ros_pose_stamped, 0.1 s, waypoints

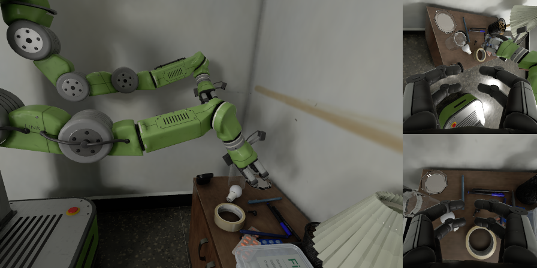R 773 -116 124, 59 4 -81, 7 -100 0, 15, tips 18 -16 131, 18 15 130, -18 15 130, -18 -15 130. L 685 118 261, 18 -60 -78, -22 -79 57, 29, tips 18 23 131, 18 -22 131, -18 -22 131, -18 22 131. Camera 459 -609 445, 23 92 -32, 97 -22 8
right_pose: {position: {x: 0.7733, y: -0.1158, z: 0.1242}, orientation: {x: -0.950, y: -0.032, z: -0.310, w: 0.013}}
right_gripper: {position: 0.0150}
right_thumb: {thumb_x: 0.0184, thumb_y: -0.0157, thumb_z: 0.1306}
right_index: {index_x: 0.0184, index_y: 0.0153, index_z: 0.1303}
right_middle: {middle_x: -0.0184, middle_y: 0.0154, middle_z: 0.1303}
right_ring: {ring_x: -0.0184, ring_y: -0.0152, ring_z: 0.1305}
left_pose: {position: {x: 0.6846, y: 0.1177, z: 0.2612}, orientation: {x: 0.939, y: -0.076, z: 0.120, w: 0.312}}
left_gripper: {position: 0.0289}
left_thumb: {thumb_x: 0.0184, thumb_y: 0.0225, thumb_z: 0.1308}
left_index: {index_x: 0.0184, index_y: -0.0224, index_z: 0.1310}
left_middle: {middle_x: -0.0184, middle_y: -0.0224, middle_z: 0.1310}
left_ring: {ring_x: -0.0184, ring_y: 0.0224, ring_z: 0.1310}

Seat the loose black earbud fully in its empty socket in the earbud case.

right_pose: {position: {x: 0.7733, y: -0.1158, z: 0.0892}, orientation: {x: -0.950, y: -0.031, z: -0.312, w: 0.014}}
right_gripper: {position: 0.0158}
right_thumb: {thumb_x: 0.0184, thumb_y: -0.0163, thumb_z: 0.1303}
right_index: {index_x: 0.0184, index_y: 0.0150, index_z: 0.1301}
right_middle: {middle_x: -0.0184, middle_y: 0.0150, middle_z: 0.1301}
right_ring: {ring_x: -0.0184, ring_y: -0.0155, ring_z: 0.1301}
left_pose: {position: {x: 0.6846, y: 0.1178, z: 0.2262}, orientation: {x: 0.940, y: -0.074, z: 0.117, w: 0.310}}
left_gripper: {position: 0.0294}
left_thumb: {thumb_x: 0.0184, thumb_y: 0.0223, thumb_z: 0.1307}
left_index: {index_x: 0.0184, index_y: -0.0218, index_z: 0.1306}
left_middle: {middle_x: -0.0184, middle_y: -0.0218, middle_z: 0.1306}
left_ring: {ring_x: -0.0184, ring_y: 0.0218, ring_z: 0.1306}
